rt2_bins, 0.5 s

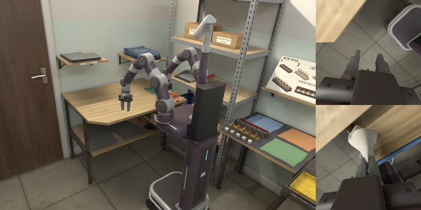R 410 -123 956, 0 -1 -100, -41 -91 1, 8. L 413 281 937, 1 0 -100, -84 -55 -1, 38. Base. Camera -954 1106 1744, 69 -58 -43, -62 -78 6

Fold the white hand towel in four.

0 130 170 144 129 124 60 243 131 138 131 127 129 150 151 128 128 128
